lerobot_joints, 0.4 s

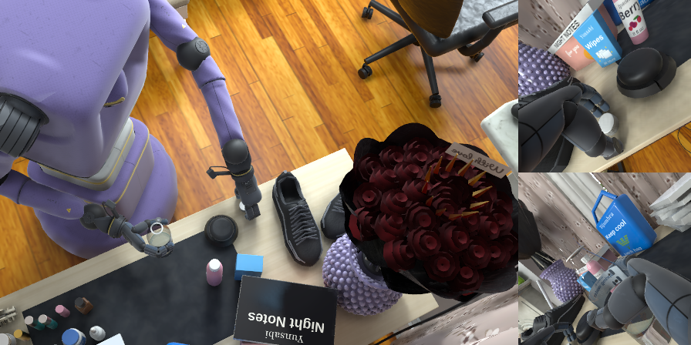R joints -23 7 4 118 -57 -2 153, 429 -282 825, 82 57 -8, 58 -82 0, 55, tips 17 8 106, 26 79 106, 7 79 106. L joints 68 -10 -82 39 51 -40 16, 597 -102 735, 0 0 -100, -76 65 1, 50, tips 17 -6 106, 26 -72 107, 7 -72 107. Torso joints 295. Camera 701 -665 2337, -6 39 -92, 95 32 8
{"right_j1.pos": -22.8, "right_j2.pos": 7.4, "right_j3.pos": 4.3, "right_j4.pos": 117.8, "right_j5.pos": -57.1, "right_j6.pos": -1.8, "right_j7.pos": 152.7, "right_grip.pos": 66, "right_thumb_x.pos": 16.8, "right_thumb_y.pos": 8.4, "right_thumb_z.pos": 105.6, "right_index_x.pos": 26.3, "right_index_y.pos": 78.8, "right_index_z.pos": 106.4, "right_middle_x.pos": 7.2, "right_middle_y.pos": 78.8, "right_middle_z.pos": 106.4, "left_j1.pos": 68.1, "left_j2.pos": -10.3, "left_j3.pos": -82.0, "left_j4.pos": 38.7, "left_j5.pos": 50.9, "left_j6.pos": -39.5, "left_j7.pos": 16.2, "left_grip.pos": 61, "left_thumb_x.pos": 17.1, "left_thumb_y.pos": -6.3, "left_thumb_z.pos": 105.8, "left_index_x.pos": 26.3, "left_index_y.pos": -72.1, "left_index_z.pos": 106.6, "left_middle_x.pos": 7.2, "left_middle_y.pos": -72.1, "left_middle_z.pos": 106.6, "t1.pos": 295.3}

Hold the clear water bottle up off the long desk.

{"right_j1.pos": -22.8, "right_j2.pos": 7.4, "right_j3.pos": 4.3, "right_j4.pos": 117.7, "right_j5.pos": -57.1, "right_j6.pos": -1.8, "right_j7.pos": 152.7, "right_grip.pos": 56, "right_thumb_x.pos": 16.8, "right_thumb_y.pos": 14.2, "right_thumb_z.pos": 105.1, "right_index_x.pos": 26.3, "right_index_y.pos": 70.5, "right_index_z.pos": 106.4, "right_middle_x.pos": 7.2, "right_middle_y.pos": 75.6, "right_middle_z.pos": 106.4, "left_j1.pos": 67.8, "left_j2.pos": -10.6, "left_j3.pos": -81.9, "left_j4.pos": 38.0, "left_j5.pos": 51.0, "left_j6.pos": -39.1, "left_j7.pos": 15.7, "left_grip.pos": 33, "left_thumb_x.pos": 17.1, "left_thumb_y.pos": -11.2, "left_thumb_z.pos": 105.8, "left_index_x.pos": 26.3, "left_index_y.pos": -65.0, "left_index_z.pos": 106.6, "left_middle_x.pos": 7.2, "left_middle_y.pos": -65.0, "left_middle_z.pos": 106.6, "t1.pos": 295.3}
